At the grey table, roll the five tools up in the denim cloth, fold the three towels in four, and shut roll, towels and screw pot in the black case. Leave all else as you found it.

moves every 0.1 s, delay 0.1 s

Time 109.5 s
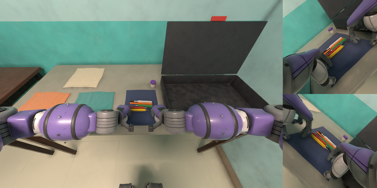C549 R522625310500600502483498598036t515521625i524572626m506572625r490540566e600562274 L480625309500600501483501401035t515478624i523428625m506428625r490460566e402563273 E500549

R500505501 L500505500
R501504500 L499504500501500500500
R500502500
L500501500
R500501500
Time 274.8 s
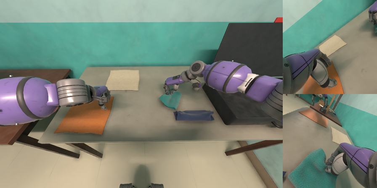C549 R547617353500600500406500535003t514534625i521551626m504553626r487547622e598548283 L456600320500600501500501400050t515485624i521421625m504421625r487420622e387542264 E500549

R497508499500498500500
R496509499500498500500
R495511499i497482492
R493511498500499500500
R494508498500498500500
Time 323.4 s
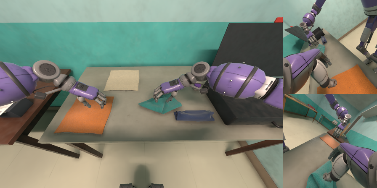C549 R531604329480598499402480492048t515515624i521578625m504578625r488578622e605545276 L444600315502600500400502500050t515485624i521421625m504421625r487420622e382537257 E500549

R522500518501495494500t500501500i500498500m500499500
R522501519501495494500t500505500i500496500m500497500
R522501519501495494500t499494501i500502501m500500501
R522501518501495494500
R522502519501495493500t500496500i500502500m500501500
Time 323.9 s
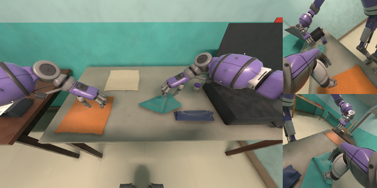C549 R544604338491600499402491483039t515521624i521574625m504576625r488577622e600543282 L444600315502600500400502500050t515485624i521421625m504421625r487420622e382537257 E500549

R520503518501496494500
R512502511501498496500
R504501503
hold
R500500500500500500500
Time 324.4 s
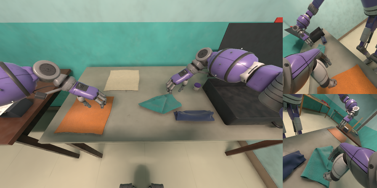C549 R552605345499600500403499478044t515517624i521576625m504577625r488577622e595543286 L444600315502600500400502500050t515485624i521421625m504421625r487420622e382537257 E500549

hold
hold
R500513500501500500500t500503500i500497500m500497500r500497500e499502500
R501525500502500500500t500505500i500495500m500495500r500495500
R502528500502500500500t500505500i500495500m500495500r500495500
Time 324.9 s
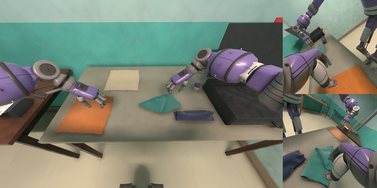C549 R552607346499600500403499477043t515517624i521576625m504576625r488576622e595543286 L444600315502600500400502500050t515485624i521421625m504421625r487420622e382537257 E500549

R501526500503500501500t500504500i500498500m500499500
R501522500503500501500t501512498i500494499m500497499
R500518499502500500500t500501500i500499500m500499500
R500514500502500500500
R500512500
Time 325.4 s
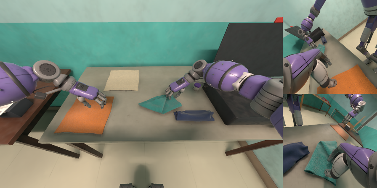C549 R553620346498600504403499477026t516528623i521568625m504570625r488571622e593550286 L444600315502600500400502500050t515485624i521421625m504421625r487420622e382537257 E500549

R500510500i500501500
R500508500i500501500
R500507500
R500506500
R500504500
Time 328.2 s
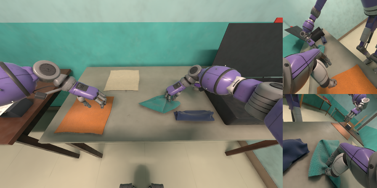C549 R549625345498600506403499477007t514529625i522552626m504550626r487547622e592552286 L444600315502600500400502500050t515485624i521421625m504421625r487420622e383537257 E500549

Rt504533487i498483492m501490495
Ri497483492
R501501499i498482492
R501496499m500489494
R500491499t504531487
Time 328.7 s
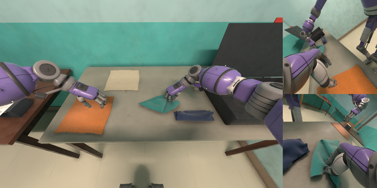C549 R550625345498600506403499477003t514533625i523551626m505551626r487547622e592552286 L444600315502600500400502500050t515485624i521421625m504421625r487420622e382537257 E500549

R500487500i498482492
R500486500m500488494
R500487500
R500487500
R500487500t504531487
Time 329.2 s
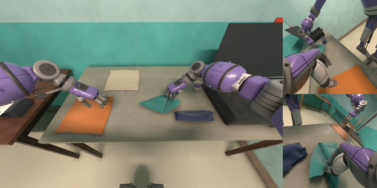C549 R550619345498600506403499477002t515533625i521551626m507550626r487547622e594549285 L444600315502600500400502500050t515485624i521421625m504421625r487420622e382537257 E500549

R500489500
hold
R500499500
hold
hold
hold
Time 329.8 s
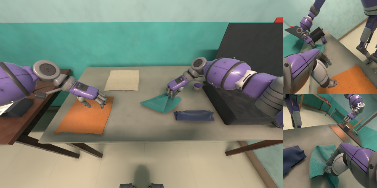C549 R550615345498600506403499477002t515533625i521551626m508550626r487547622e595547285 L444600315502600500400502500050t515485624i521421625m504421625r487420622e382537257 E500549

R499487499499501500500
R497473498498503500500e507484499
R496467498497504500500
R495470497497504499500
R493470497497504499500
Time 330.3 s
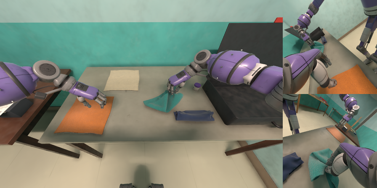C549 R548604344498600502402499482002t515533625i521551626m508550626r487547622e597542284 L444600315502600500400502500050t515485624i521421625m504421625r487420622e382537257 E500549

R492471497497504500500
R491471496498504500500
R490472496500503500500e505484497
R488473495500503500500
R486473494499503500500
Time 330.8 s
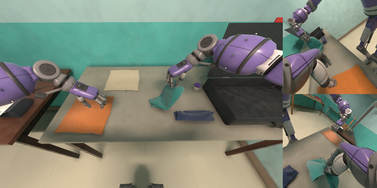C549 R543588342499600500401499488002t515533625i521551626m508550626r487547622e600535283 L444600315502600500400502500050t515485624i521421625m504421625r487420622e382537257 E500549

R484473494500503500500
R483473494500503500500
R483474493500503500500
R483475493500503501500e499487501
R483475493500503501500e498485501
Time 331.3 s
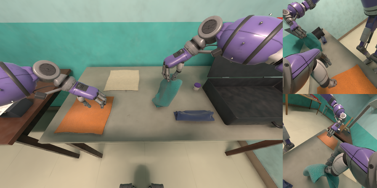C549 R534574338499600500400499494002t514533625i521551626m508550626r487547622e600528283 L444600315502600500400502500050t515485624i521421625m504421625r487420622e382536257 E500549

R483476492499503500500
R481476492500503500500
R482480493500503500500
R489487495
R496495498
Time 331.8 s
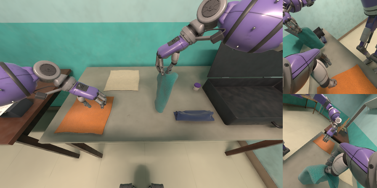C549 R525562334499600500400499500002t514533625i521550626m508550626r487547622e599522284 L444600315502600500400502500050t515485624i521421625m504421625r487420622e383537257 E500549

hold
hold
hold
hold
hold
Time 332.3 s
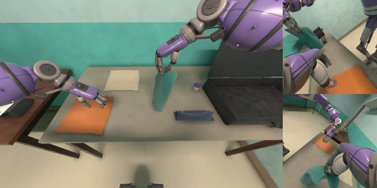C549 R525561334499600500400499500002t514533625i521550626m508550626r487547622e599521284 L444600315502600500400502500050t515485624i521421625m504421625r487420622e382537257 E500549

hold
hold
hold
hold
hold
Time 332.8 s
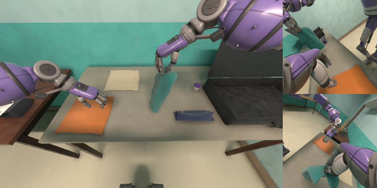C549 R525561334499600500400499500002t514533625i521550626m508550626r487547622e599521284 L444600315502600500400502500050t515485624i521421625m504421625r487420622e382537257 E500549

hold
hold
hold
hold
hold
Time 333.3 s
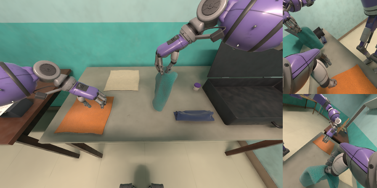C549 R525561334499600500400499500002t514533625i521550626m508550626r487547622e599521284 L444600315502600500400502500050t515485624i521421625m504421625r487420622e382537257 E500549

hold
hold
hold
hold
hold
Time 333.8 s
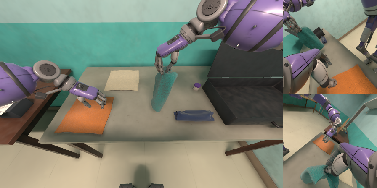C549 R525561334499600500400499500002t514533625i521550626m508550626r487547622e599521284 L444600315502600500400502500050t515485624i521421625m504421625r487420622e382537257 E500549

hold
hold
hold
hold
hold
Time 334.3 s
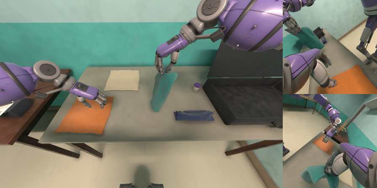C549 R525561334499600500400499500002t514533625i521550626m508550626r487547622e599521284 L444600315502600500400502500050t515485624i521421625m504421625r487420622e382537257 E500549

hold
hold
hold
hold
hold
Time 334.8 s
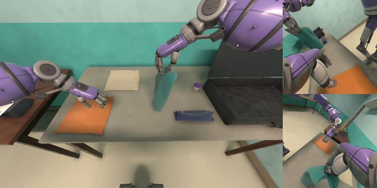C549 R525561334499600500400499500002t514533625i521550626m508550626r487547622e599521284 L444600315502600500400502500050t515485624i521421625m504421625r487420622e382537257 E500549

hold
hold
hold
R504500501
R522500507
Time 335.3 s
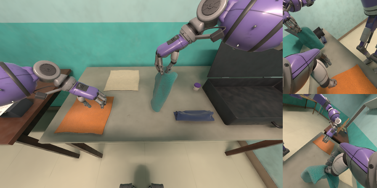C549 R525561334499600500400499499002t514533625i521550626m508550626r487547622e599521284 L444600315502600500400502500050t515485624i521421625m504421625r487420622e382537257 E500549

R541500513e511502491
R548501516e511501490
R544502515
R536502513
R530502512
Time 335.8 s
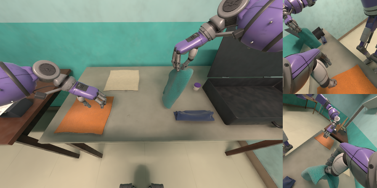C549 R546561341498600500400498500002t514533625i521550626m508550626r487547622e603522280 L444600315502600500400502500050t515485624i521421625m504421625r487420622e382537257 E500549

R523503510
R517503508
R510504507
R504506505
R498511504
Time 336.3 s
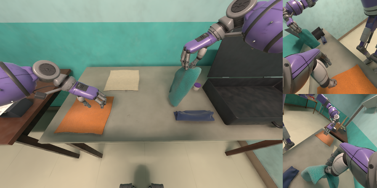C549 R556563346499600500400499500002t514533625i521550626m508550626r487547622e603524281 L444600315502600500400502500050t515485624i521421625m504421625r487420622e382536257 E500549

R493514503
R490515502
R488513501e497502503
R486510500
R484507500
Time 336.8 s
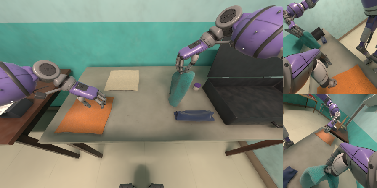C549 R551570347499600500400499500002t514533625i521550626m508550626r487547622e601526282 L444600315502600500400502500050t515485624i521421625m504421625r487420622e382537257 E500549

R482507500
R481505500
R479505500
R479505500
R480506500
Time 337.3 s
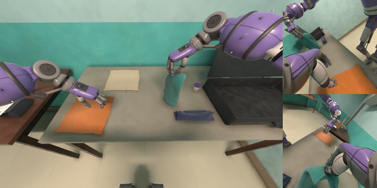C549 R541574347499600500400499500002t514533625i521550626m508550626r487547622e598528285 L444600315502600500400502500050t515485624i521421625m504421625r487420622e382537257 E500549

R480508499e494500504
R481509500
R482509500
R481511500
R481512500
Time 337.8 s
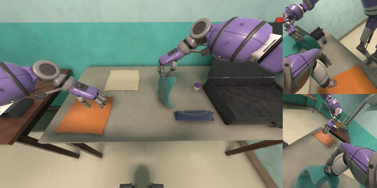C549 R530578347499600500400499500002t514533625i521550626m508550626r487547622e594529288 L444600315502600500400502500050t515485624i521421625m504421625r487420622e382536257 E500549

R481513500
R481513500
R482512500
R483512500e491502505
R484512500
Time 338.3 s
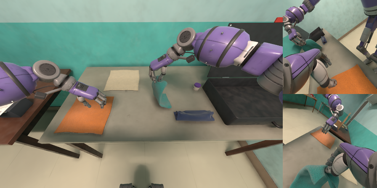C549 R520585347499600500400499500002t514533625i521550626m508550626r487547622e589532291 L444600315502600500400502500050t515485624i521421625m504421625r487420622e382536257 E500549

R484511500
R485512499
R486511500
R486511500
R486511500
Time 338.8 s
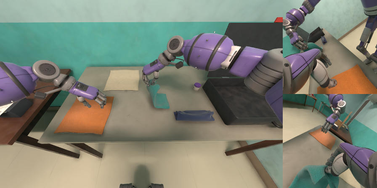C549 R512591347499600500400499500002t514533625i521550626m508550626r487547622e583535294 L444599315502600500400502500050t515485624i521421625m504421625r487420622e382536257 E500549

R487511500
R487511500
R488511500
R489510500
R493505500
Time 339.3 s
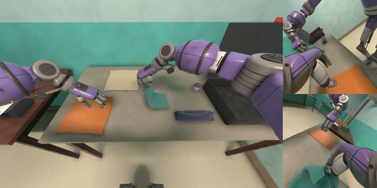C549 R505597347499600500400499500002t514533625i521550626m508550626r487547622e578538296 L444599315502600500400502500050t515485624i521421625m504421625r487420622e382536257 E500549

hold
hold
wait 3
R508502499e505497498
R516503499
R518503499
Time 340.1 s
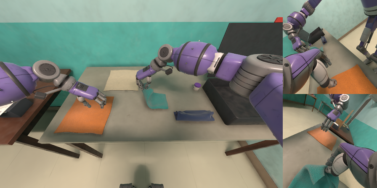C549 R505599347499600500400499500002t514533625i521550626m508550626r487547622e578539296 L444600315502600500400502500050t515485624i521421625m504421625r487420622e383537257 E500549

R518504498500500499500
R517504498
R517505498
R516506498499500499500
R517506499500500498500
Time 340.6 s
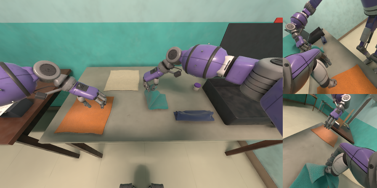C549 R514601346500600500400500500002t514533625i521550626m508550626r487547622e584540293 L444600315502600500400502500050t515485624i521421625m504421625r487420622e382537257 E500549

R517507499500500498500
R516508498500500498500
R516509498500500498500e507499497
R515510498500500498500
R514510499500501498500
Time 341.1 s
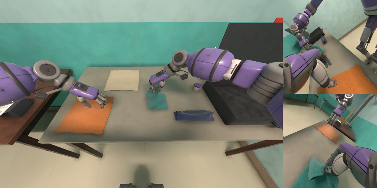C549 R523605345503600500400503499002t514533625i521550626m508550626r487547622e589540291 L444600315502600500400502500050t515485624i521421625m504421625r487420622e382537257 E500549

R514511498500500498500
R513512498500500498500
R512513499500500497500
R510514499
R509514499500500498500
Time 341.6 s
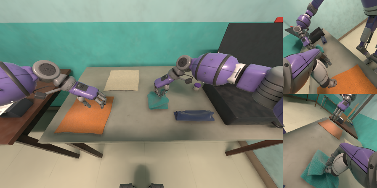C549 R531611344507600500400507500002t514533625i521550626m508550626r487547622e591542289 L444600315502600500400502500050t515485624i521421625m504421625r487420622e382536257 E500549

R506509499
hold
hold
hold
R499503500
R499506500
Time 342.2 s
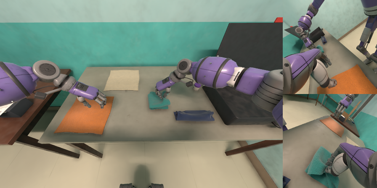C549 R534615344509600500400509500002t514533625i521550626m508550626r487547622e592544288 L444600315502600500400502500050t515485624i521421625m504421625r487420622e382537257 E500549

R499507499500500501500
R499507499
R500508500500500501500
R499507500500500501500
R499507500
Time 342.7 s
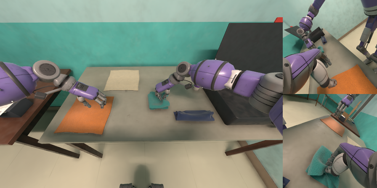C549 R533619343507600500400507500002t514533625i521550626m508550626r487547622e591546288 L444600315502600500400502500050t515485624i521421625m504421625r487420622e382537257 E500549

R499508499500500501500
R499508499
R500507500500500501500
hold
R501504500
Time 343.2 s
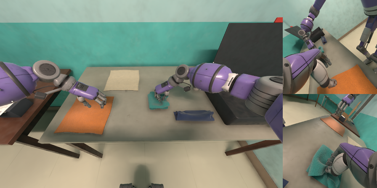C549 R532622343505600500400505500002t514533625i521550626m508550627r487547622e590549288 L444600315502600500400502500050t515485624i521421625m504421625r487420622e382537257 E500549

Re499497501
hold
R500502500
hold
Rt504529488i498485493m497490494r500501500
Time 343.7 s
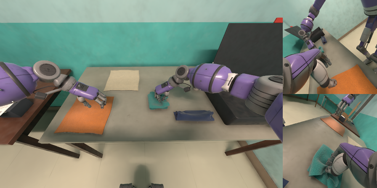C549 R532623343505600500400505500002t514533625i521550626m508550627r487547622e590548288 L444600315502600500400502500050t515485624i521421625m504421625r487420622e382537257 E500549

Rt502515494i499498498m496501497r500508500
Rt501498499i499512500m497512499r499518500
Rt501491500i499517500m499517499r499520500
Rt501488500i500517499m500517499r500514500
Rt501489501i500514499m500513500r501507500
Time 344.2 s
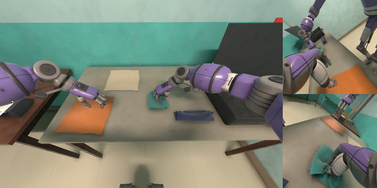C549 R532623343505600500400505500013t515532624i521560625m504560625r487562622e590548288 L444600315502600500400502500050t515485624i521421625m504421625r487420622e382537257 E500549

Rt500495500i500510499m499509500r501503500
Rt500500501
Rt500504500i500506500m500505500r500499500
R501499500t500511498i500497500m500499500
R502498500t501518496i500491500m500494500
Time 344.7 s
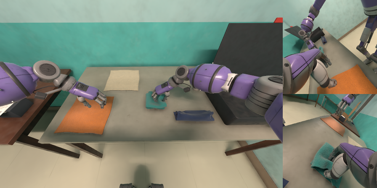C549 R532623343505600500400505500036t515524625i521575624m504574624r488570622e590548288 L444600315502600500400502500050t515485624i521421625m504421625r487420622e382537257 E500549

R503497500t502525492i500485498m500491499
R503497500i500488498
R502496501t501507498i500494499m500495499r500497500
R501496501t500499501i500497500m500498500
Rt500496502i500499501r500497500
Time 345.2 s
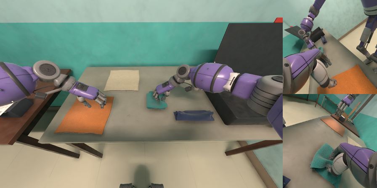C549 R533622343505600500400505500008t516543620i521566624m504567624r487568622e591548288 L444600315502600500400502500050t515485624i521421625m504421625r487420622e382537257 E500549

Rt499495502m500500501r500497500
Rt499496502i500500501
Rt499496502r500498500
Rm500499500r500498500
R500499500t500498500i500500499
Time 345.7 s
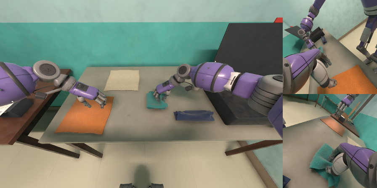C549 R534621343505600500400505500015t515537623i521566625m504567625r487563622e591547288 L444600315502600500400502500050t515485624i521421625m504421625r487420622e382537257 E500549

R500493500t500494501i500504500m500503501r500504500
R500488500t500485501i500510500m500510501r500510500
R500486499t500481500i500512500m500513500r500515500
R500487499500501500500t500485500i500509500r500513500 L500500500500499501500
R500487500500503500500 L500500500500497501500
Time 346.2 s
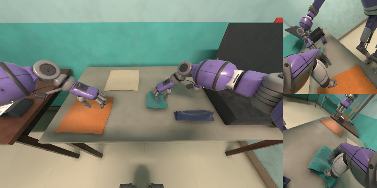C549 R534617343505600500400505500037t515523625i521575625m504575626r487572622e592545287 L444600315502600500400502500050t515485624i521421625m504421625r487420622e382537257 E500549

R500489500500505501500 L501500500500494500500
R499489498500509501500 L504500501500489500500
R498488496500514501500 L508501502500485500500
R498488494500516501500e514487492 L512501503500483500500
R497489493501516501500e514486491 L515501503500482500500
